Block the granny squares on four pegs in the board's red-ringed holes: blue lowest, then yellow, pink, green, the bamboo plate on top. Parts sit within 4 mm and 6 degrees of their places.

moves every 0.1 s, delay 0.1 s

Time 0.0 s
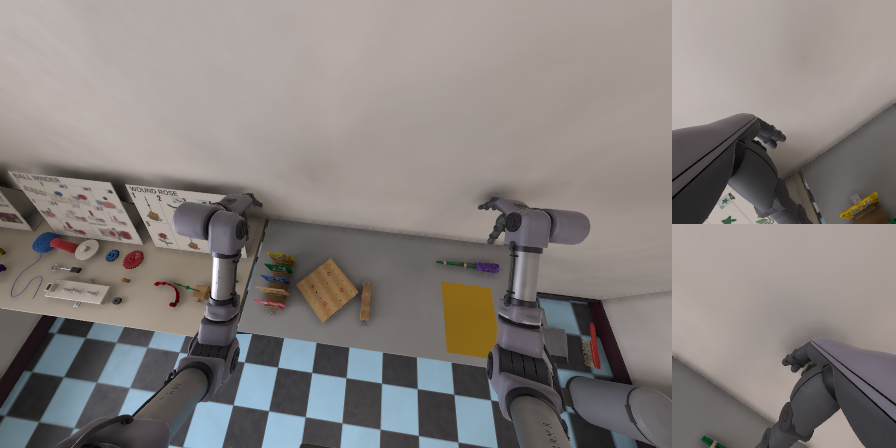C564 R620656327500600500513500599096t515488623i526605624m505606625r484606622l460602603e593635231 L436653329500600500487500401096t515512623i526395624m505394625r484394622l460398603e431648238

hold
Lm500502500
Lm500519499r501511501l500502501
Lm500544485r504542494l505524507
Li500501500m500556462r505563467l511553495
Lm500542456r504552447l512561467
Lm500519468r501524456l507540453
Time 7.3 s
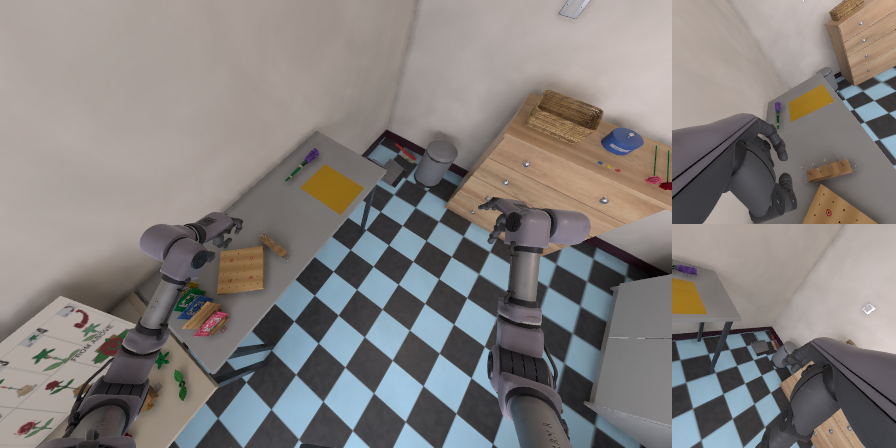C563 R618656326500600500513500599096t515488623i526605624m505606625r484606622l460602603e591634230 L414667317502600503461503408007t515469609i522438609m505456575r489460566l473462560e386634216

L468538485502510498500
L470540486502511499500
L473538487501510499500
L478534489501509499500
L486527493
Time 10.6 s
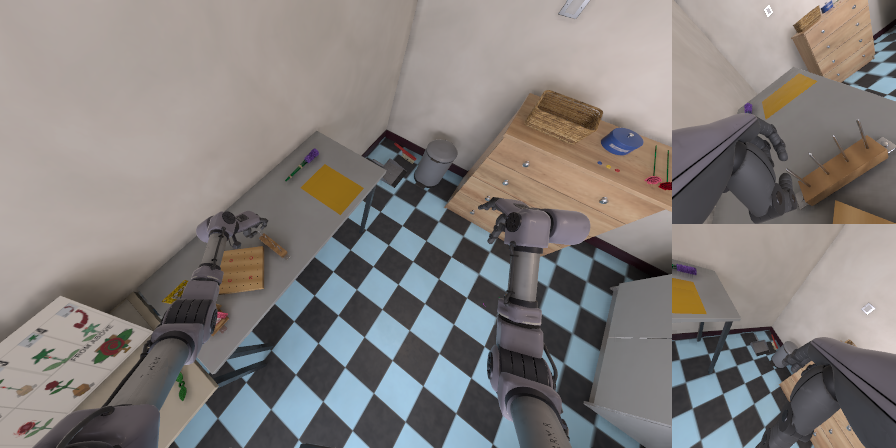C563 R618656326500600500513500599096t515488623i526605624m505606625r484606622l460602603e591634230 L418714346506600504439507421007t515469609i522438609m505456575r489460566l473462560e417637254

L500504499
L501507499
L502506500
L501504500
hold
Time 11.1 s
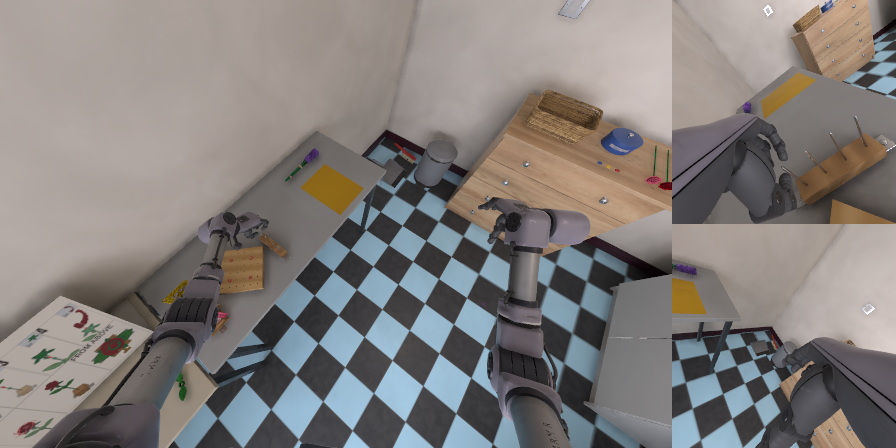C563 R618656326500600500513500599096t515488623i526605624m505606625r484606622l460602603e591634230 L418716345506600504439507421007t515469609i522438609m505456575r489460566l473462560e417636255

L500501500
hold
Lt500496500i500503501
Lt500494500i500504501
Li500505500
Li499506500
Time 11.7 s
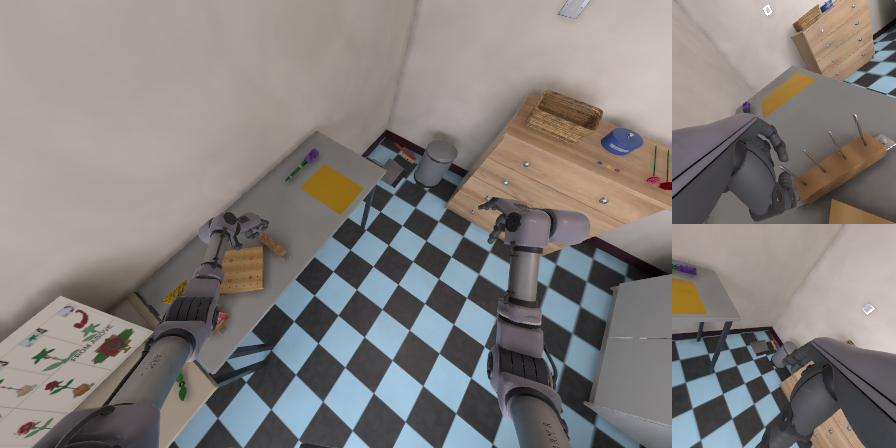C563 R618656326500600500513500599096t515488623i526605624m505606625r484606622l460602603e591634230 L418717345506600504439507421003t515466609i522440610m505456575r489460566l473462560e418636256

Lt500498500i499506500
Lt500498500i500505500
Lt500497500i500505500
Lt500500499i500502499
Lt501498498i500503498m500500497r500500497l500500498
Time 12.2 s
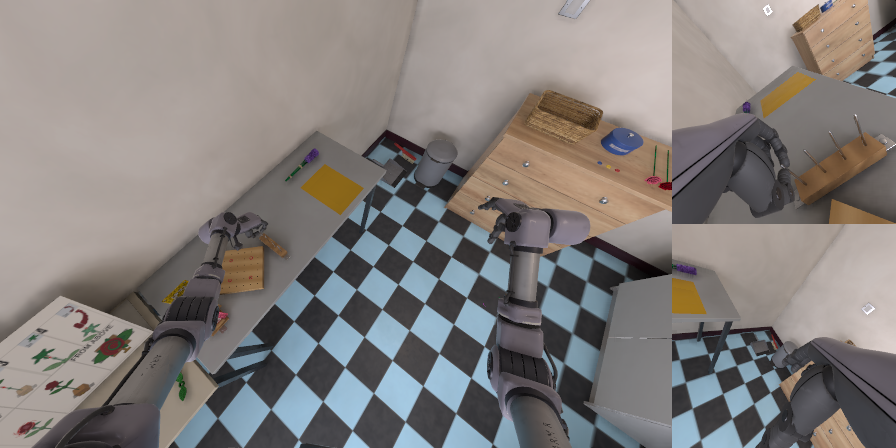C563 R618656326500600500513500599096t515488623i526605624m505606625r484606622l460602603e591634230 L418717345506600504439507421000t515463609i521447610m505456575r489460566l473462560e418636256

Li500502497
Lt501496498i500503498m500500497r500500497l500500497
L500499500m500500497r500500497
L500497500m500500497l500500498
L499495500m500500497r500499498l500499498
